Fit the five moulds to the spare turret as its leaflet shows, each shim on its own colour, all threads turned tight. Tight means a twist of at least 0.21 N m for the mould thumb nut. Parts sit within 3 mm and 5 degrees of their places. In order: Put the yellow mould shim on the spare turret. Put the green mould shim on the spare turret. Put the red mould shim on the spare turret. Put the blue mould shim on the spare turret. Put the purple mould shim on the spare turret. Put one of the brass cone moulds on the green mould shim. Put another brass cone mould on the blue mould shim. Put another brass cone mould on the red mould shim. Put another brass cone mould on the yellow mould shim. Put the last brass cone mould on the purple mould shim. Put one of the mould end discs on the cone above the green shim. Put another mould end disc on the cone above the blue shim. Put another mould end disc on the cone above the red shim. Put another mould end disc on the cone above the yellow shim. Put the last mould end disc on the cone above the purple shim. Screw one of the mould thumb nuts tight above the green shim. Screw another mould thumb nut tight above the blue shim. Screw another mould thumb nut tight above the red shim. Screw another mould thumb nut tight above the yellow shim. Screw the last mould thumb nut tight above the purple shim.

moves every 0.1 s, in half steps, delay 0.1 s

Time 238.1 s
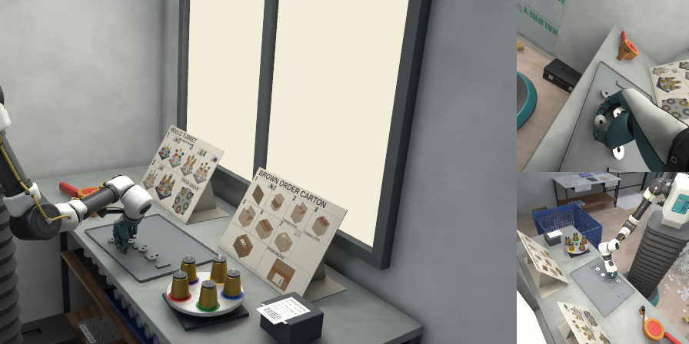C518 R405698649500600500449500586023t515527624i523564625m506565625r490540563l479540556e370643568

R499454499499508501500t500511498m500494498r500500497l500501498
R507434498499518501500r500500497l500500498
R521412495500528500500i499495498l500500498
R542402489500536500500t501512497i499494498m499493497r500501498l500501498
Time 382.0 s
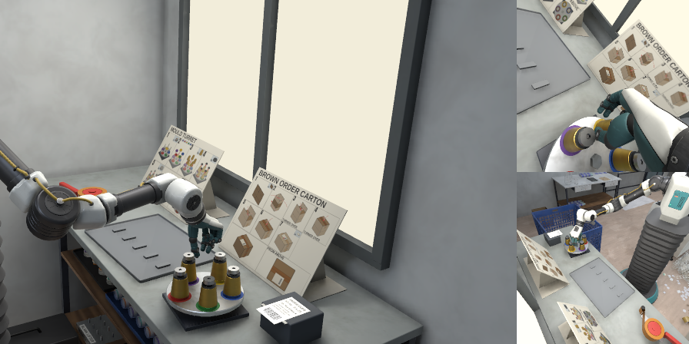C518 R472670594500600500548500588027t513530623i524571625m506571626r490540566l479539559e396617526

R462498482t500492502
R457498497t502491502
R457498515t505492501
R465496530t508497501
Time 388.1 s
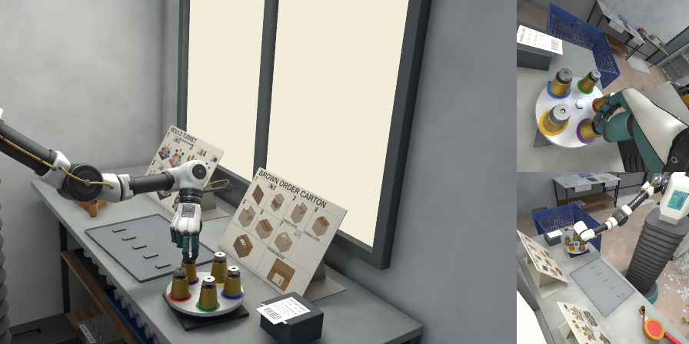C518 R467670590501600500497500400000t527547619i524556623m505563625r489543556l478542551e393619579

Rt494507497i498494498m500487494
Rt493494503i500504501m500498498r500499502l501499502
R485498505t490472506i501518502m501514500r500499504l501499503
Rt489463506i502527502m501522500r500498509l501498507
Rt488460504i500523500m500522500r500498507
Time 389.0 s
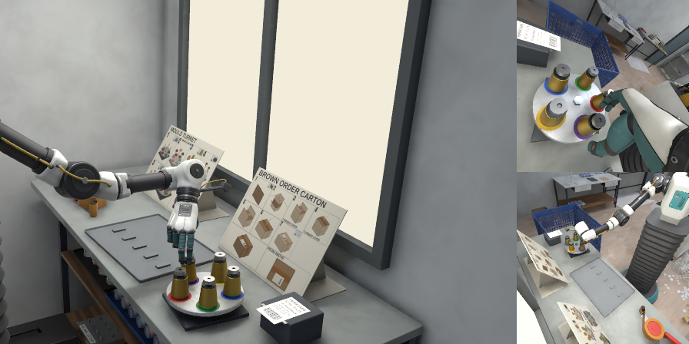C518 R464670591500600500497500400069t514502624i524586625m506587625r490541565l478539559e393618580

hold
R496490499500492500500
R494476500500466500500
R493464499500440500500
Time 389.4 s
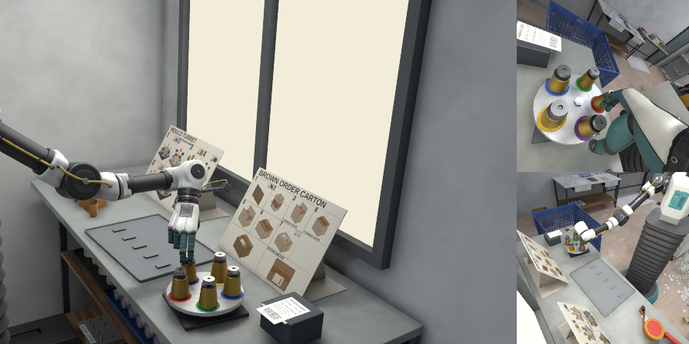C518 R465670590500600501498501400066t514506624i524587625m506587625r490541566l478539559e393619579

R491458498500426500500
R490456496500422500500
R487458496499420499500
R483460498499420499500
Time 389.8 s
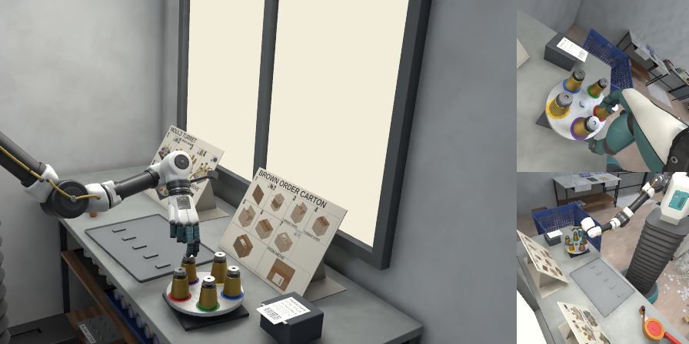C518 R464663590500600500542501409066t514506624i524587625m506587625r490541566l478539559e387628568

R479464500499422501500
R477464498499422501500
R473466497500422500500
R471468496500420500500
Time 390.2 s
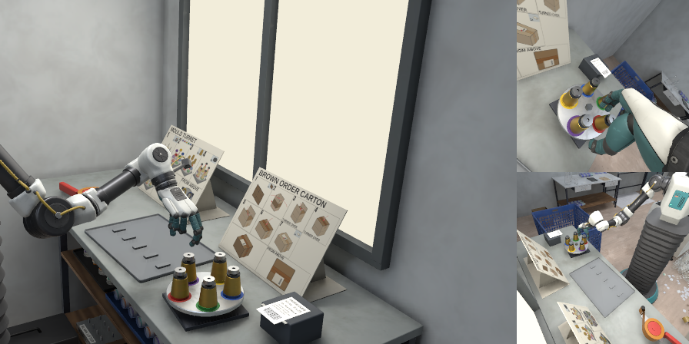C518 R460656590500600499586500449066t514506624i524587625m506587625r490541566l478539559e383634547

R469472496500422500500
R457474497500430500500
R432472495501454501500
R411472495500476503500
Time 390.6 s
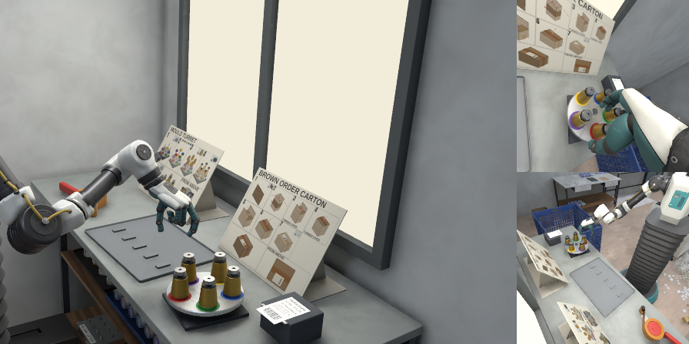C518 R454651589501600498600499492066t514506624i524587625m506587625r490541566l478539559e385629529

R402478492
R413486495
R446494497
R479498500
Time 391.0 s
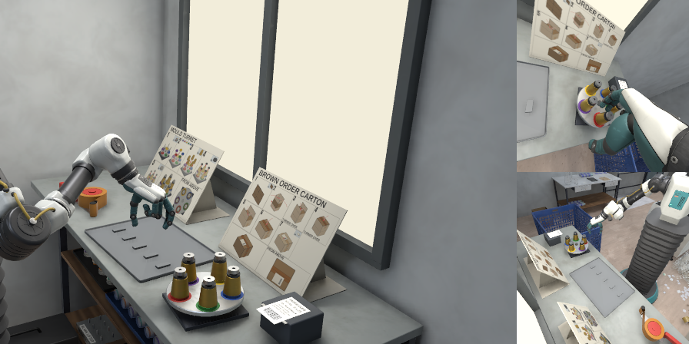C518 R435647587500600498600500504066t514506624i524587625m506587625r490541566l478539559e381628518

hold
hold
hold
hold
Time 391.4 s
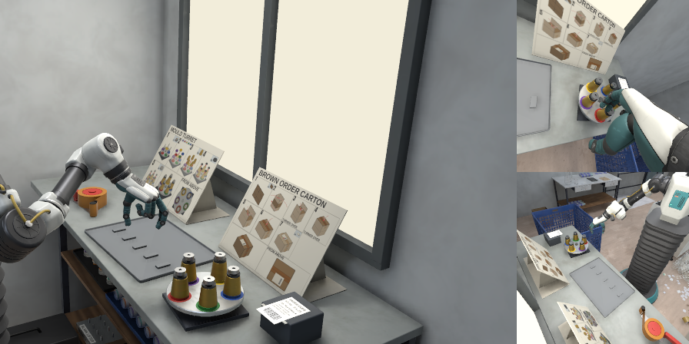C518 R435648587500600498600500503066t514506624i524587625m506587625r490541566l478539559e381628517

R497496506
R498498509
hold
hold
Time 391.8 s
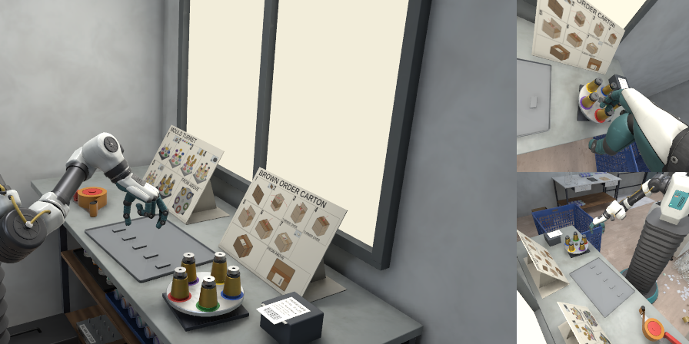C518 R435647588500600499600500503066t514506624i524587625m506587625r490541566l478539559e380629519

hold
hold
hold
hold
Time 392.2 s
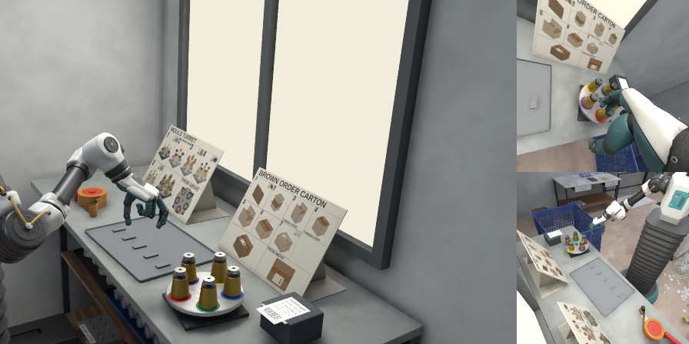C518 R435648588500600498600500503066t514506624i524587625m506587625r490541566l478539559e380629519

hold
hold
hold
hold
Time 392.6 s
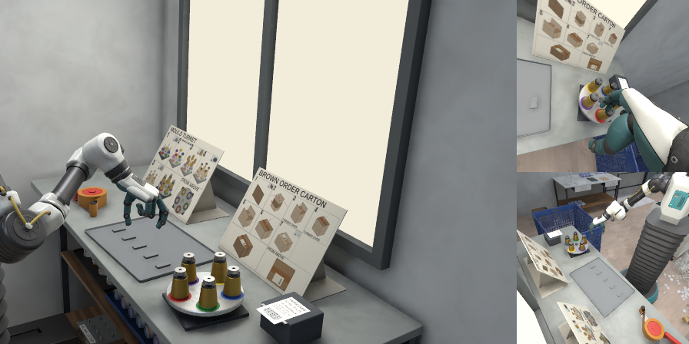C518 R435648588500600498600500503066t514506624i524587625m506587625r490541566l478539559e380629519

done
